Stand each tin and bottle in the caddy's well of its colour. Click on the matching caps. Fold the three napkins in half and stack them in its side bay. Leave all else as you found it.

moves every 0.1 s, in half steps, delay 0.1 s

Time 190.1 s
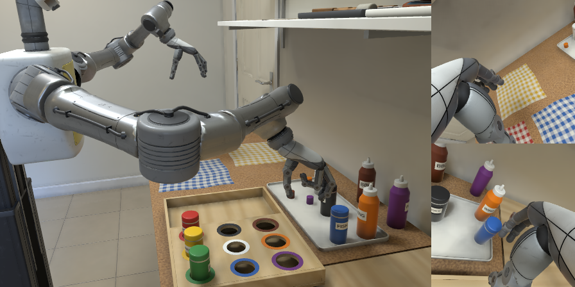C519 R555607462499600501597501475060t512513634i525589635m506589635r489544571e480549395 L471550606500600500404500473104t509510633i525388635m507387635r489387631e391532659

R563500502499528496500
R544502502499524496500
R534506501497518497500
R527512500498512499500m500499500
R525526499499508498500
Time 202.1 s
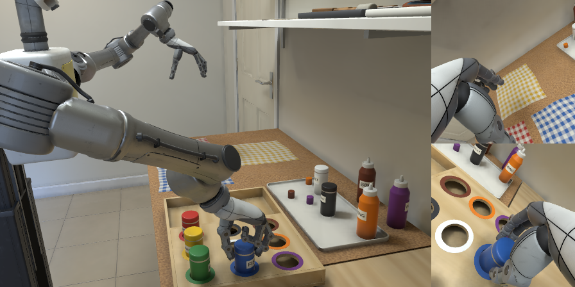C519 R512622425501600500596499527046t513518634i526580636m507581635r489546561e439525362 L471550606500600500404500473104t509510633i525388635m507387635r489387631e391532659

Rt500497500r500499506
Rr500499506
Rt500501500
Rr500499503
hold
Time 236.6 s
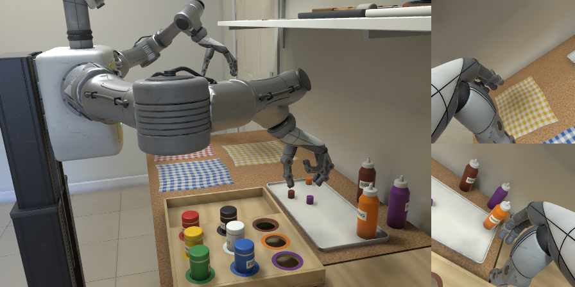C519 R551595455500600501598500518052t513517634i526585635m507585635r489543572e485531373 L501551609499600500404499473104t509510633i525388635m506387635r489387631e420532662

hold
hold
hold
hold
hold
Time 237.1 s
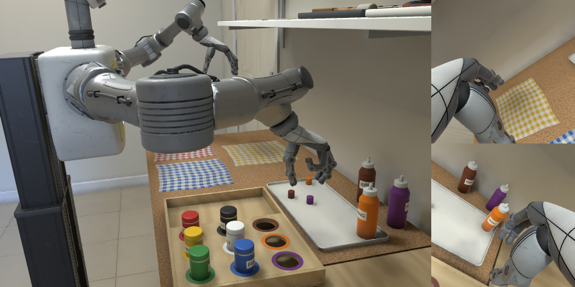C519 R552594455500600501598500518052t513517634i526585635m507585635r489543572e486531374 L501550609500600500404500473104t509510633i525388635m506387635r489387631e423532662

hold
hold
hold
hold
R509500503
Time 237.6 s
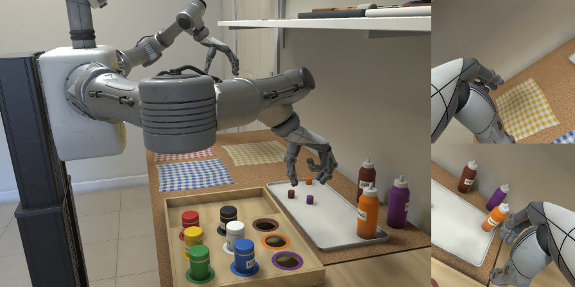C519 R552594455500600501598500518052t513517634i526585635m507585635r489543572e487531374 L502550609500600500404500473104t509510633i525388635m507387635r489387631e423532662

R521500506
R536498510500502500500
R552498514m500499500
R570498519500502500500
R582500524499504498500i500499500
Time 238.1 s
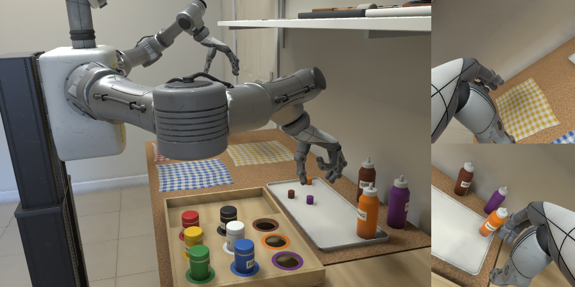C519 R560595458500600501598500517051t513517634i526585635m507585635r489543572e492535377 L502550609500600500404500473104t509510633i525388635m507387635r489387631e423532662

R589500526499504498500
R589500526
R586498524499502498500
R579500520499504498500t500501500
R565506516499504496500
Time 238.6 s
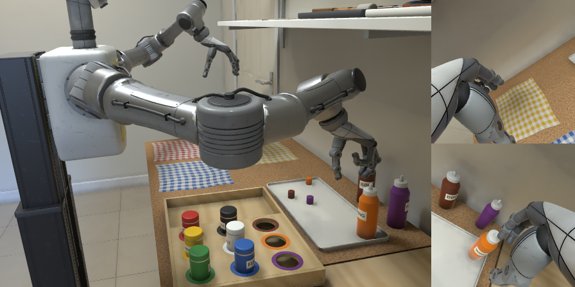C519 R583595464499600500599501515051t513517634i526584635m507584635r489543572e505543390 L502550609500600500404500473104t509510633i525388635m507387635r489387631e423532662

R550512512
R532522509i500499500
R518532505
R507534502
R501528498
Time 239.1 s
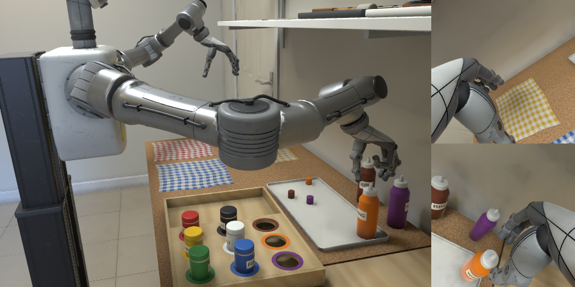C519 R596601468499600500599501513050t513518634i526583635m507584635r489543572e512548399 L502550609500600500404500473104t509510633i525388635m506387635r489387631e423532662

R498524499t500501500m500499500
R496524499
R498522501
R498518501
hold
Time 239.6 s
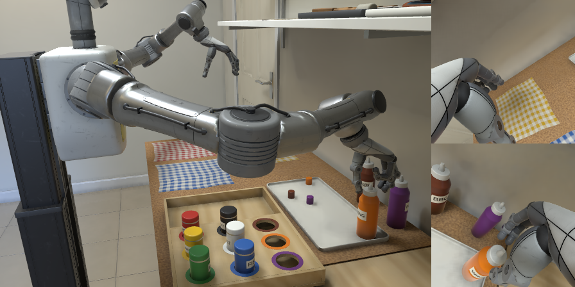C519 R596608468500600500599500513048t513519634i526583635m507583635r489543572e512551399 L502550609500600500404500473104t509510633i525388635m506387635r489387631e423532662

R498502499
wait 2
Rt500502500i500499500m500498500
Rt501505500i500495500m500495500
Rm500495500
Rt501505500i500496500m500495500
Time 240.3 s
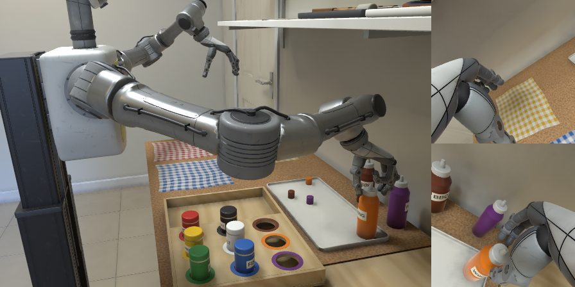C519 R596609467500600500599500513045t514520634i526581635m507581635r489543572e512551399 L502550609500600500404500473104t509510633i525388635m507387635r489387631e423532662

Rt501504500i500496500m500495500
Rt501504500i500496500m500495500
Rt501504500i500496500m500495500
Rt500499500i500496500m500495500
Rt500499500i500496500m500495500
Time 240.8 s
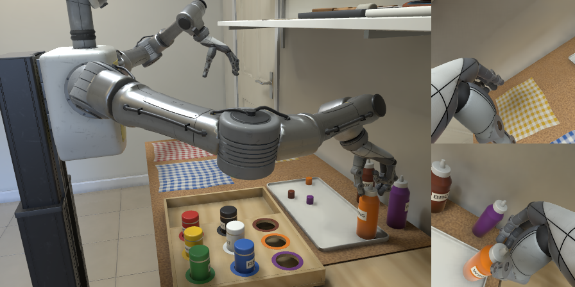C519 R596609467500600500599500513031t515526634i526574635m507573635r489543572e512551399 L502550609500600500404500473104t509510633i525388635m507387635r489387631e423532662

Ri500496500m500500499
Ri500496500m500501500
Ri500496500
Rt501510498i499497499m500495499r500500499
Rt502519496i499494498m500491497r500500497
Rt502520495i499492498m500491497
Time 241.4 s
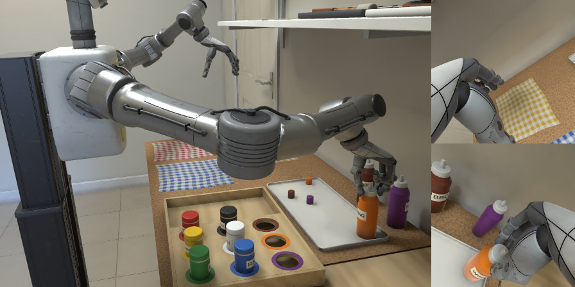C519 R596609467500600500599500513029t514525634i526570636m507570635r489543572e512551399 L502550609500600500404500473104t509510633i525388635m507387635r489387631e423532662

Rt502519495i499491497m499491497r500500497
Rt501518495i499490497r500500497
Rt501518495r500500497
Rt501518495r500500497
R498496499t501518495r500500497
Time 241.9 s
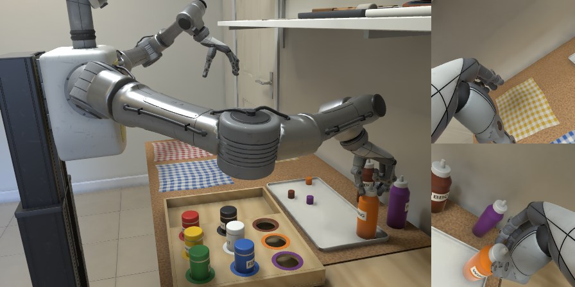C519 R596609467500600500599500513026t515528634i526569635m506569635r490544566e512551399 L502550609500600500404500473104t509510633i525388635m507387635r489387631e423532662

R498490499t501518495r500501497
R498480501t501518495r500501497
R498464501t501519495i498490497m500490496
R496454501t501522494i498489497m500489496r500501498
R491448498t502524493i497488496m500488495
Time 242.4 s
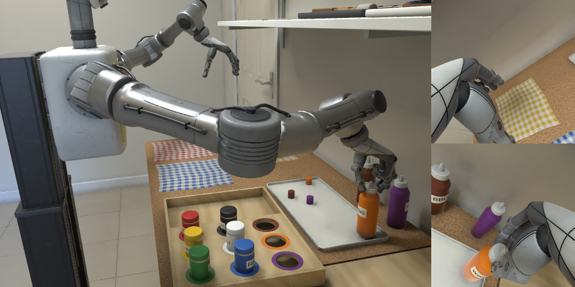C519 R596606467500600500599500513025t515528634i526569635m506569635r489545562e512549399 L502550609500600500404500473104t509510633i525388635m507387635r489387631e423532662

R486448496t502526492i498487496r499501499
R477454492t502526492i498487496m500488495r499501499
R466466491t502526492
R456478486t502525492
R445486485501498502500t502525492
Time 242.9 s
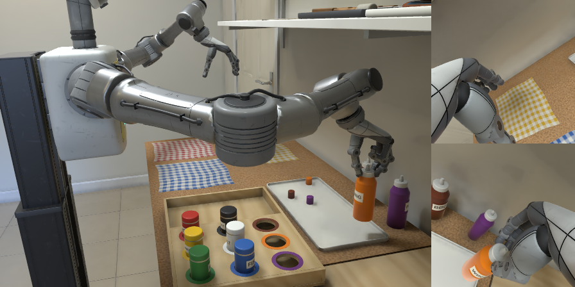C519 R591594466501600500599499513025t515528634i526569635m507569635r489546560e510543395 L502550609500600500404500473104t509510633i525388635m506387635r489387631e423532662

R434492480t502525492
R422496477501498502500t502525492
R418498476501498502500t502525492
R416496477498496501500t501525492
R416496477t501525492
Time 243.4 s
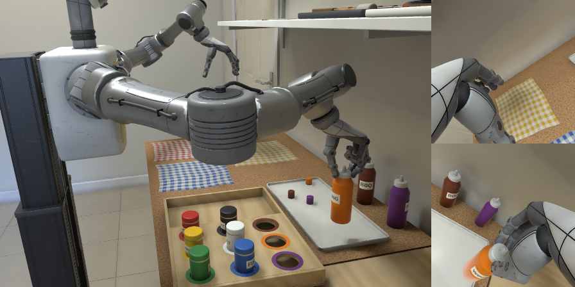C519 R574593461500600500599500515025t515528634i526569635m507569635r488546560e500538384 L502550609500600500404500473104t509510633i525388635m506387635r489387631e423532662

R415498475501498502500t501525492
R415498475501498502500t501525492
R415498475501496502500t501525492
R416498477t501525492
R420498478501498502500t501525492
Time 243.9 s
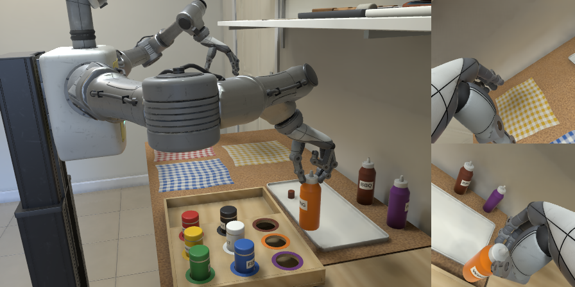C519 R552593455501600500598499518025t515528634i526569635m507569635r488546560e486529373 L502550609500600500404500473104t509510633i525388635m507387635r489387631e423532662

R430496481501498502500t501525492
R439498485t501525492
R452502487501498502500t501525492
R466508489t501525492
R479512494t501525492
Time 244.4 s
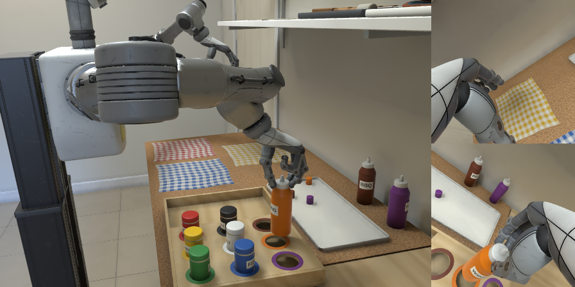C519 R535593450501600500598499519025t515528634i526569635m507569635r488546560e474519368 L502550609500600500404500473104t509510633i525388635m507387635r489387631e423532662

R489512497t501525492
R496508499t501525493
Rt501525493
Rt501525492
Rt501525492
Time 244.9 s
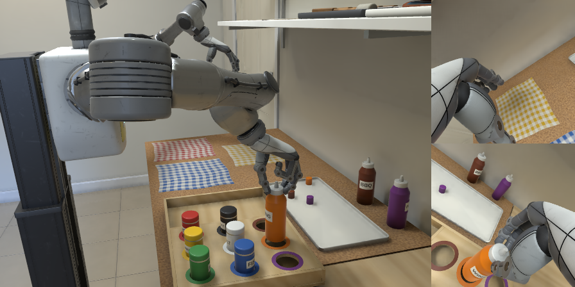C519 R533596449500600500598500520025t515528634i526569635m507569635r488546560e473519368 L502550609500600500404500473104t509510633i525388635m506387635r489387631e423532662

Rt501525492
R498498501t501525492
R498502499t501525492
R498504499t501525492
R499504498t501525492
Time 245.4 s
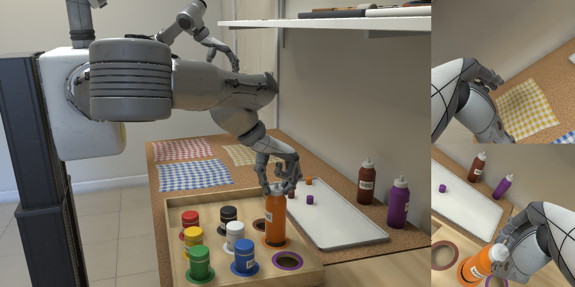C519 R533597449500600500598500520025t515528634i526569635m507569635r488546560e473519368 L502550609500600500404500473104t509510633i525388635m507387635r489387631e423532662

R498504499t501525492
R498504499t501525492
R498504501t501525492
R498504501t501525492
R496504501t501525492
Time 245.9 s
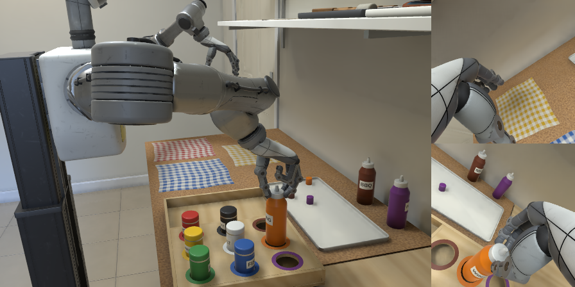C519 R533599449500600500598500520025t515528634i526569635m507569635r488546560e473520368 L502550609500600500404500473104t509510633i525388635m507387635r489387631e423532662

R496504501t501525492
R498506501t501525492
R498506499t501525492
R498506499t501525492
R498506501t501525492
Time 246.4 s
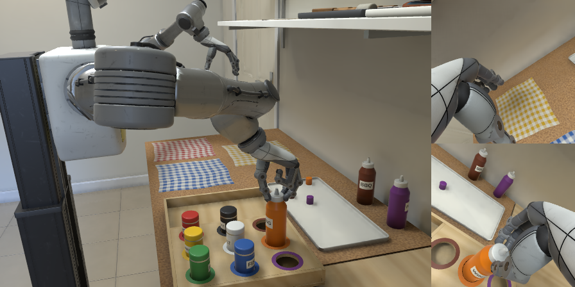C519 R533601449500600500598500519025t515528634i526569635m507569635r488546560e474521368 L502550609500600500404500473104t509510633i525388635m506387635r489387631e423532662

R498508501t501525492
R498508501t501525492
R498508499t501525492
R496506499t501525492
R496506501t501525492
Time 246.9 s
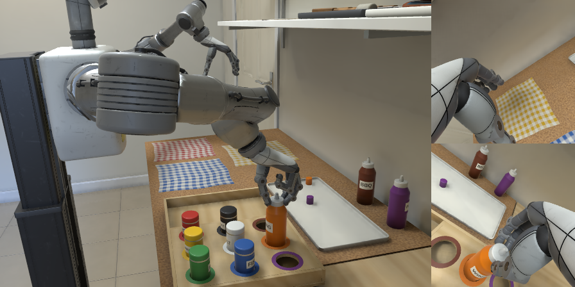C519 R533604449500600500598500520025t515528634i526569635m507569635r488546560e475523368 L502550609500600500404500473104t509510633i525388635m506387635r489387631e423532662

R498506501t501525492
R498508501t501525492
R498508501t501525492
R498506501t501525492
R498502499t500525492
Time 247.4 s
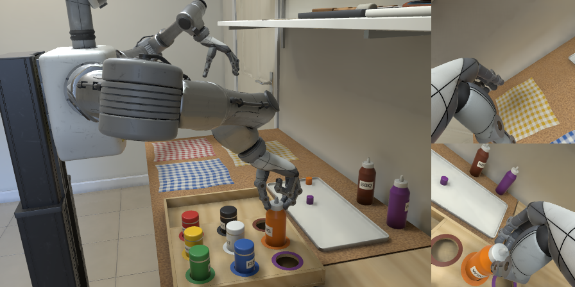C519 R533607449500600500598500520025t515528634i526569635m507569635r488546560e475525368 L502550609500600500404500473104t509510633i525388635m506387635r489387631e423532662

R498500499t500525492
R498500501t500525492i497486495
R498502501t500525492
Rt500525492
R498502499t500525492i498487496
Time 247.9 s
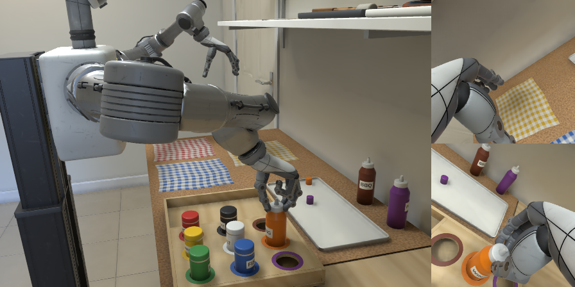C519 R533608449500600500598500520025t515528634i525569635m507569635r488546560e476526368 L502550609500600500404500473104t509510633i525388635m506387635r489387631e423532662

R498504501t500525492
R498506501t500525492
R498496499t500525492
R498496499t500525492
Rt500525492
Rt500525492
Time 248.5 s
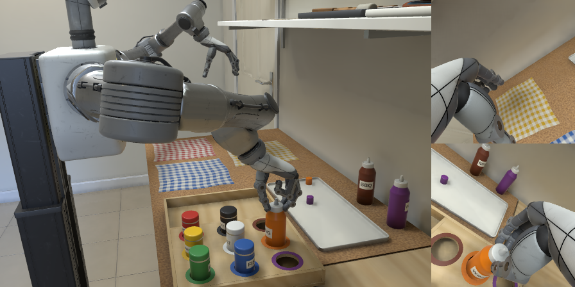C519 R533608449500600500598500519025t515528634i526569635m507569635r488546560e476526368 L502551609500600500404500473104t509510633i525388635m507387635r489387631e423532662

Rt500525492
Rt500525492
R498500501t500513497i499493498m500494498
Rt500499500i500499500m500499500
Ri500501500m500501500
hold
